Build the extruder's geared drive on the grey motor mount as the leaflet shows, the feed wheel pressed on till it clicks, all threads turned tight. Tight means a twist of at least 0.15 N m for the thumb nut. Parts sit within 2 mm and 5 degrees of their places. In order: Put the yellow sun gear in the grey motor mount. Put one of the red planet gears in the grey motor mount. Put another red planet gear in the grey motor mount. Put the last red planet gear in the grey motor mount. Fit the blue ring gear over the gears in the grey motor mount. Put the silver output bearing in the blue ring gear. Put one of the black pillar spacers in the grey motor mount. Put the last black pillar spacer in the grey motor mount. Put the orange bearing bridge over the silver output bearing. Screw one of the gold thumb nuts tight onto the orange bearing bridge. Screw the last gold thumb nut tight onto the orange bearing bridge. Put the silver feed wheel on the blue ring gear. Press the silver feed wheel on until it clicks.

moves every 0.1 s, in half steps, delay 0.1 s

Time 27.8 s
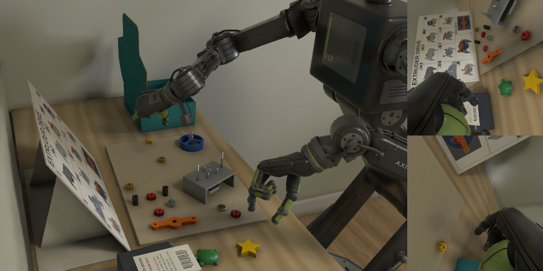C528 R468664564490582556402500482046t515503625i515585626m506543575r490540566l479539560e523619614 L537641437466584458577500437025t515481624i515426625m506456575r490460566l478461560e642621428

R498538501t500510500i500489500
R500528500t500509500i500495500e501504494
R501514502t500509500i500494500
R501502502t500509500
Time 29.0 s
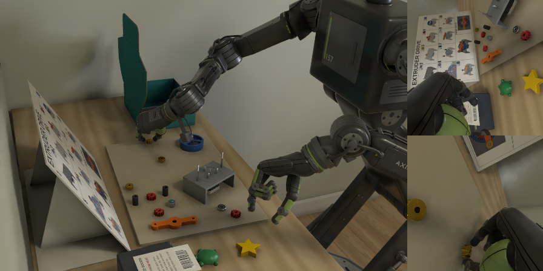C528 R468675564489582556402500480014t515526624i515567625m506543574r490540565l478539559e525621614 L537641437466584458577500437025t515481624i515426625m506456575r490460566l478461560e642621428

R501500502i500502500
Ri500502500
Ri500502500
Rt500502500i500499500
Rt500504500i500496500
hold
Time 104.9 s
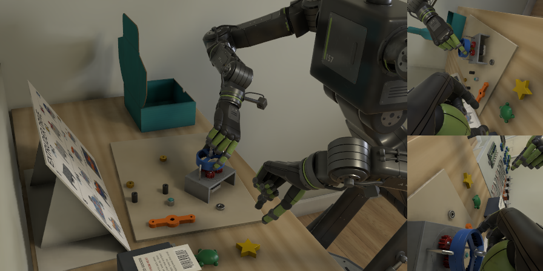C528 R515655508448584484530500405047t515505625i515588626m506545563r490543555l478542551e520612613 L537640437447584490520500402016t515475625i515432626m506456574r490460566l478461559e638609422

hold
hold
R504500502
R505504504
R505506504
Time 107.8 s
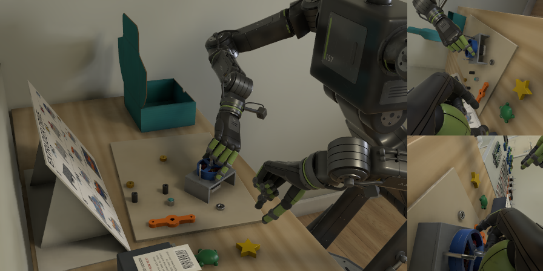C528 R516661508448584483530500405057t515498624i515596626m506543573r490540564l479539558e522616614 L537640437447584490520500402016t515475625i515432626m506456574r490460566l478461559e638609422

hold
Lt500501500i500498500
Lt500509501i499489501
Lt500522502i499476501
Lt500531499i500469498
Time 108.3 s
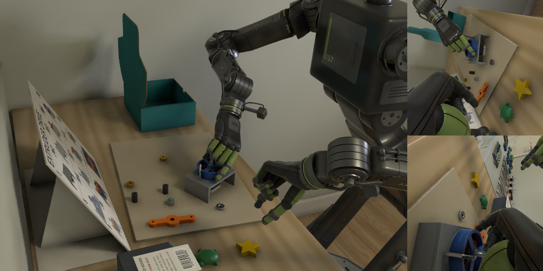C528 R516661508448584483530500405057t515498624i515596626m506543574r490540566l479539559e522616614 L537640437447584490520500402025t515480625i515425627m506456574r490460566l478461559e638609422

Lt500528497i501475497
hold
hold
hold
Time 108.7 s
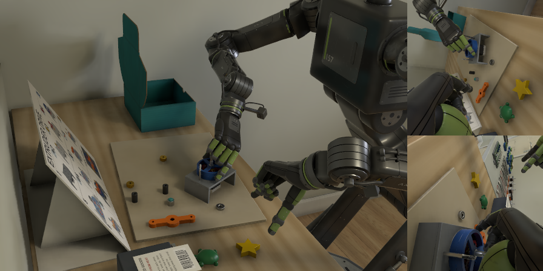C528 R516661508448584483530500405057t515498624i515596626m506543574r490540566l479539559e522616614 L537640437447584490520500402070t515511623i515396624m506456574r490460566l478461559e638609422

hold
R501474502 L496508519501486494500t500490501i499505501
R500448504 L489518535502472489500t500484500i499512501
R495434527500502500500 L485518543502466489500t500485498i500512501
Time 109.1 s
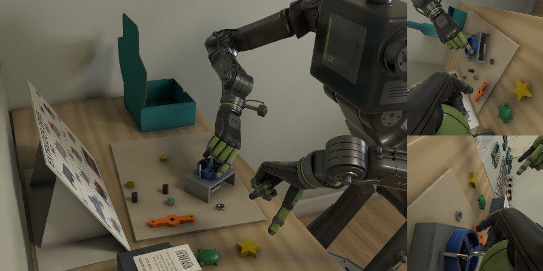C528 R516657508448584483530500405057t515498624i515596626m506543574r490540566l479539559e521615614 L537642440450586487527501404063t515506624i515401626m506456574r490460566l478461559e638609422

R490436551 L486518545502466489500t500488493i500507499
R483450574500504500500e503454569 L486518545505466490500t501487485i501508490
R479468591499504498500 L484516546505466490500t501490486i500509485
R478484597501504497500 L486516545505466490500t501489490i501510484
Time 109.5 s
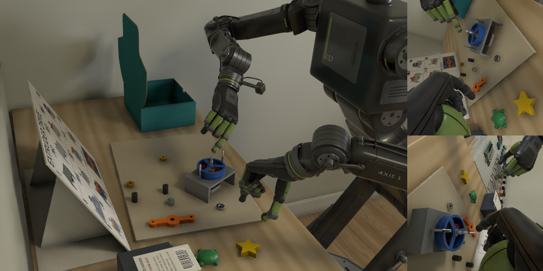C528 R512645523447584485528500404057t515498624i515596626m506543574r490540566l479539559e522604628 L533647449464590477553500415034t516485611i515418617m506456574r490460566l478461559e633613423

R479492598502504499500 L486516545508466490500t501491496i501509491
R478498597500504500500 L486516542509466492500t500495498i500502499
R477502598500504500500 L485518540508466490500t500496499i500500501m500501499r500500499
R478506597500504500500 L485518540509466492500t500499500i501505499m500501500r499500500
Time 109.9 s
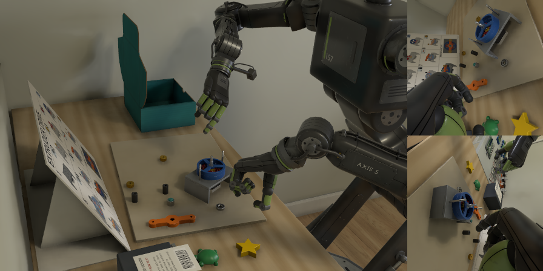C528 R507645541448584486525500403057t515498624i515596626m506543574r490540566l479539559e528599644 L530651457475594475571500429023t517478606i516424610m506456574r490460566l478461559e628619426

R481512590500504500500 L483518541507466493500
R484524572500504500500 L486518542507466493500i500501498m500500501r500500501
R488532552 L485518540510466494500t500502500i500503499
R494522528 L487518539511466495500t500499499i501505499m500500499r500500499l501500499
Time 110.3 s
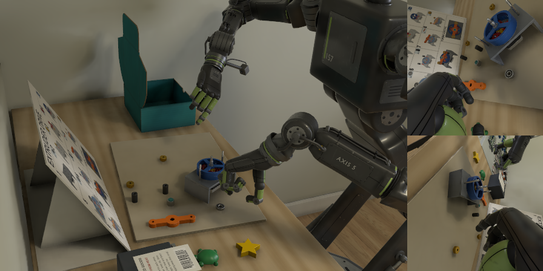C528 R503650560447584487522499403057t515498624i515596626m506543574r490540566l479539559e542593660 L527656467488597478588500453020t517477607i517428608m506457574r490460566l478461559e618631434

L486518537511466495500t500500499i500501500m500499500r500500499l501500500
L487520536511466495500t500496499i500502499m500500498r500500498l500500499
L487522536511466498500t500500501i499499500m500500501r500500501l500500501
L490524537511466498500t500500501r500500501
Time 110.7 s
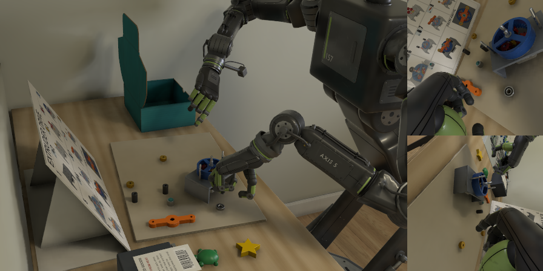C528 R502651561447584488522500403057t515498624i515596626m506543574r490540566l479539559e543593660 L524660474496599484597500474017t517475606i517431607m506456573r490460565l479461558e613637441

L489526535511466498500i500499501
L490528532512466500500
L490530530512466500500
L493534523513466501500
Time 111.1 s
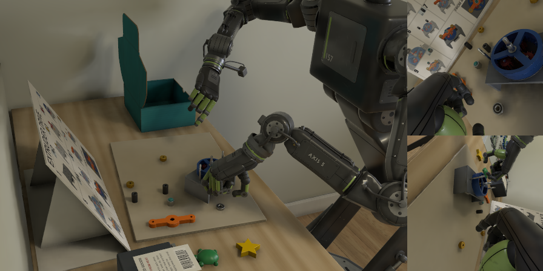C528 R503651561447584488522500403057t515498624i515596626m506543574r490540566l479539559e543593660 L521666482500600492600500500018t517476607i517430608m506457574r490460566l479461559e609644451

L496538519511468502500
L499538510508478502500
L502532503504488502500
L502518499501494502500
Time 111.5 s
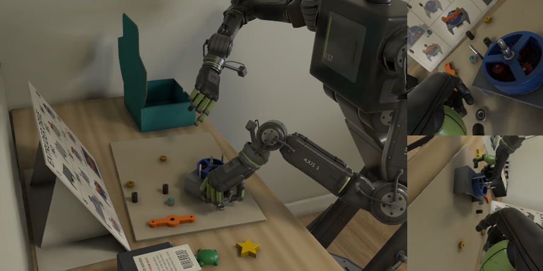C528 R502651561447584488522500403057t515498624i515596626m506543574r490540566l479539559e543593660 L520675486500600500598500520018t517476607i517430608m506457574r490460566l479461559e610650460

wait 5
R503498498
hold
hold
hold
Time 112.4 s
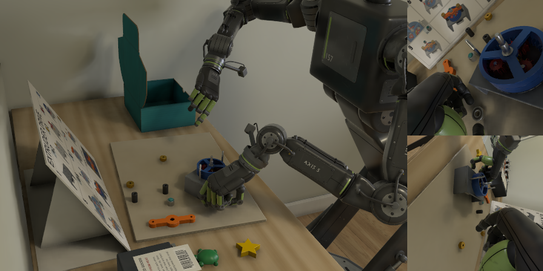C528 R503651561447584488522500403057t515498624i515596626m506543574r490540566l479539559e542593660 L520676486500600500598500522018t517476607i517430608m506457574r490460566l479461559e611651461

L502504499
L502510499
L502510499
L502506499
hold
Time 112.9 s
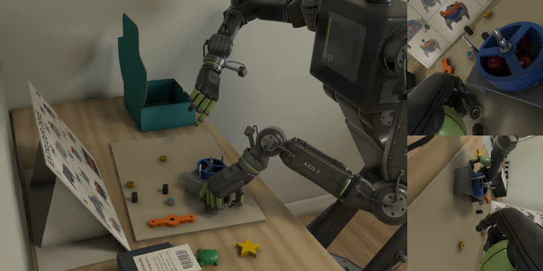C528 R503651561447584488522500403057t515498624i515596626m506543574r490540566l479539559e542593660 L520678486500600500598500522018t517476607i517430608m506457574r490460566l479461559e612651462

L503500501
hold
hold
L502500499
Lt501495500i500505500
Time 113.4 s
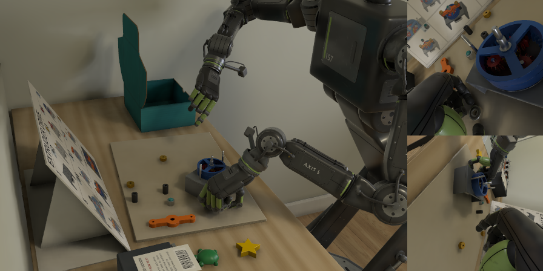C528 R503651561447584488522500403057t515498624i515596626m506543574r490540566l479539559e542593660 L520679486499600500598501522018t517476607i517430608m506457574r490460566l479461559e612651462

hold
Li501505500
R503496498 Li500505500
Lt500499500i500505500
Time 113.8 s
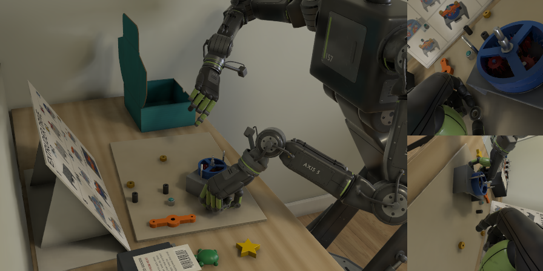C528 R503651561447584488522500403057t515498624i515596626m506543574r490540566l479539559e542593660 L520679486500600500598500522010t517471607i518436608m506457574r490460566l479461559e612651462

Lt500498499i500505500
Lt500501499i500501499
Lt500498498i500502498m500500498r500500498l500500499
Lm500500497r500500497l501500497
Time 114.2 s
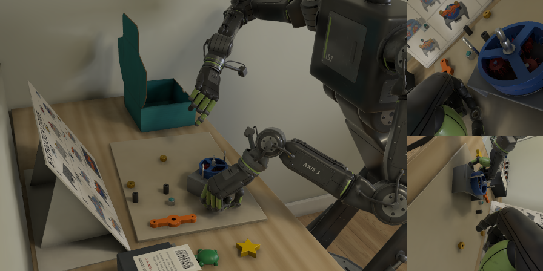C528 R503651561447584488522500403057t515498624i515596626m506543574r490540566l479539559e542593660 L520679486500600500598500522010t517472606i518438607m506457574r490460566l479461559e612651462

Lt500496499i500503499m500500497
Li500504499m500500497r500500497l501500497
Lm500500497r500500497
Li501504499m500500497l500500498
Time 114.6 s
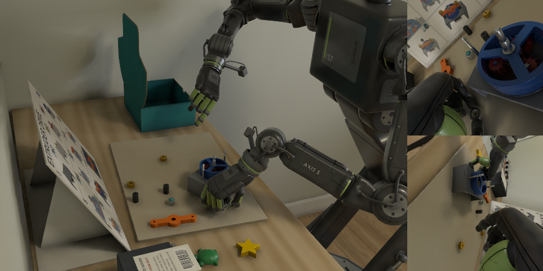C528 R503651561447584488522500403057t515498624i515596626m506543574r490540566l479539559e542593660 L520679486500600500598500522008t517470606i518438607m506457570r490460562l479461556e612651462

Lm500500497r500500497l500500498
hold
L502496499m500500497r500499498l500499498
L502490499
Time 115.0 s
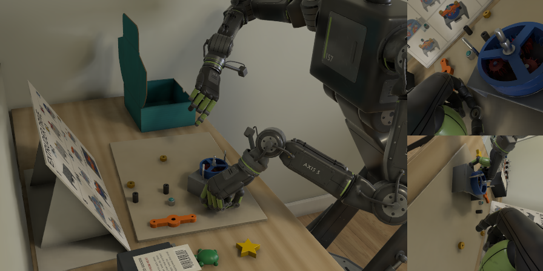C528 R503651561447584488522500403057t515498624i515596626m506543574r490540566l479539559e542593660 L520679486500600500598500522007t517469606i518437608m506457567r490460559l479460554e612651462

L502484499
L502480499i500505498m500499499r500499499l500499499
L502476499
L501464502500504500500
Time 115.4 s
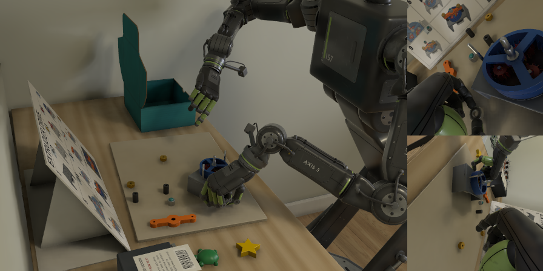C528 R503651561447584488522500403057t515498624i515596626m506543574r490540566l479539559e542593660 L520676486500600500598500522008t518469606i518438608m506456565r490459558l478459552e611651461

L501450502500506500500
R502498499 L499430503500508500500
L498414508500510500500
L496404519502512499500
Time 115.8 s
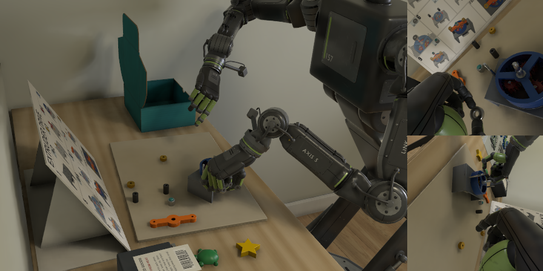C528 R503651561447584488522500403057t515498624i515596626m506543574r490540566l479539559e542593660 L519663487499600500599501517008t518469606i518438608m506456564r490459558l478459552e607649460

L491406534500514500500
L486432556500512500500
L480462574500512500500
L482492573500510500500
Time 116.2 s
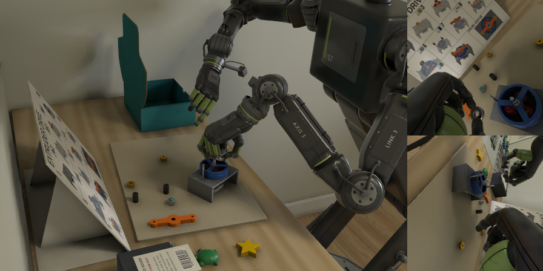C528 R503651561447584488522500403057t515498624i515596626m506543574r490540566l479539559e542593660 L516646499499600500600501506008t518469606i518438608m506456564r490459558l478459552e590644464

L485512559500508500500e474492514
L493524533500506500500e491490489
L499526510e503496486
L503516501
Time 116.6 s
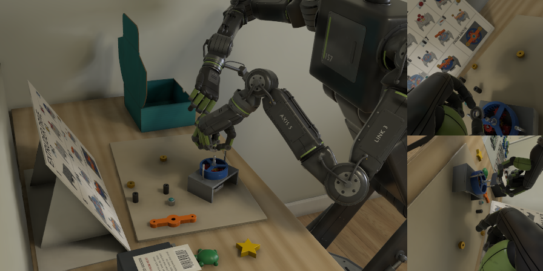C528 R503651561447584488522500403057t515498624i515596626m506543574r490540566l479539559e542593660 L513650508500600499600500502008t518469606i518438608m506456564r490459558l478459552e586643466

hold
hold
hold
hold
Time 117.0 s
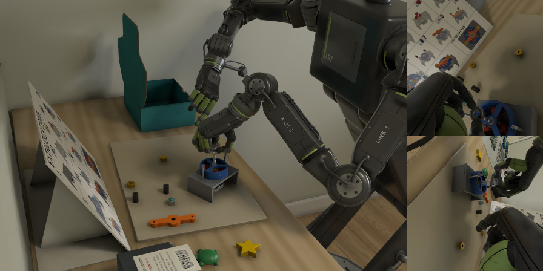C528 R503651561447584487522500403057t515498624i515596626m506543574r490540566l479539559e542593660 L514651508500600500600500502008t518469606i518438608m506456564r490459558l478459552e587643465

L503500501505500492500
L506502501508500483500
L506502501509500480500
L506502501509500480500e482486497
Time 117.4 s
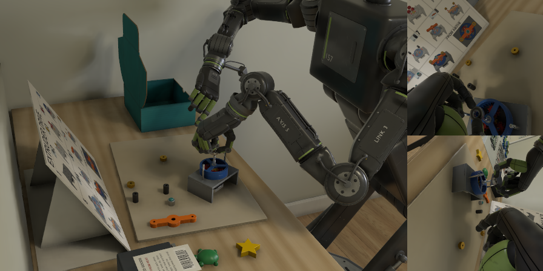C528 R503651561447584488522500403057t515498624i515596626m506543574r490540566l479539559e542593660 L514652508510599504600490501008t518469606i518438608m506456564r490459558l478459552e585642466

L506500501506500487500
L503498498
hold
hold
L505500497
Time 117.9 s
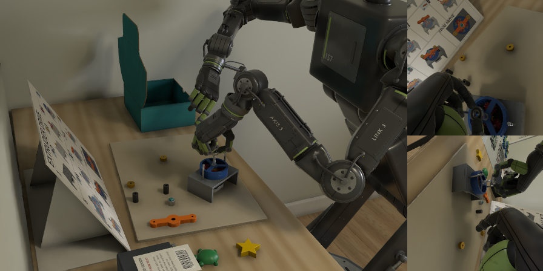C528 R503651561447584488522500403057t515498624i515596626m506543574r490540566l479539559e542593660 L515652509516599507599484501008t518469606i518438608m506456564r490459558l478459552e583641466

L504502495
L502504496
L502504496
L503506498
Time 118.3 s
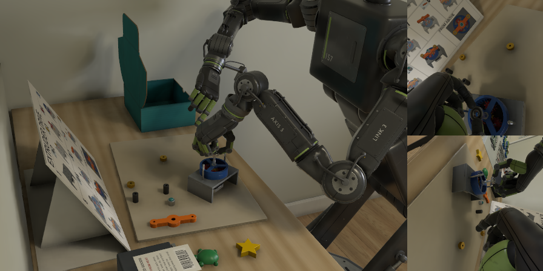C528 R503651561447584488522500403057t515498624i515596626m506543574r490540566l479539559e542593660 L515653508516599507599484501008t518469606i518438608m506456564r490459558l478459552e584641465

L502506499
L502508499
L502510499
L503512498
